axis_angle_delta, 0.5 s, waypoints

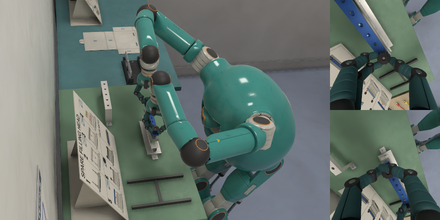R 387 -141 136, -1 0 -100, -84 54 0, 7, tips 0 -14 144, 12 -6 137, -12 26 148. L 409 28 137, 0 0 -100, -71 71 0, 18, tips 0 17 145, 12 -22 146, -12 -13 146. Base. Camera 856 1053 1202, -32 -69 -65, -93 35 8

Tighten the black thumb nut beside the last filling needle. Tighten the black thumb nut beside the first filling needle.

right position: -0.4 -0.1 3.8; rotation: 0.68 -0.68 -0.28 0.6; gripper: 4.2; thumb: 0.0 -1.7 0.1; index: 0.0 3.1 0.8; middle: 0.0 1.1 -0.1
left position: -0.7 0.3 3.8; rotation: -0.41 0.52 -0.75 0.8; gripper: 4.5; thumb: 0.0 1.5 0.0; index: 0.0 -1.1 0.0; middle: 0.0 -1.9 0.0
base: 0.0 0.0 0.0
